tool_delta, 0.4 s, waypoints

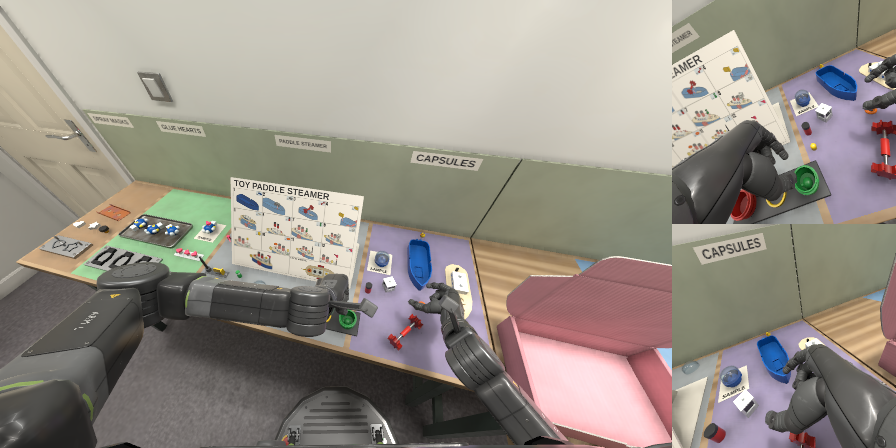R 237 585 297, -45 66 60, 79 -1 61, 40, tips 15 9 125, 15 84 126, 6 44 74, -10 40 66, -21 39 59. L 24 574 266, 22 97 -2, -14 1 -99, 11, tips 15 -29 124, 15 -65 125, 7 -44 74, -10 -40 66, -21 -40 59. Base. Head -1 46. Camera 676, 0 72 70, 100 0 0

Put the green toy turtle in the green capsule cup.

R500499500500500500499t501500500i500501500m500500500r500500499l500500500 L499498494500500499501t500500500i500500501m500500500r500500500l500500499
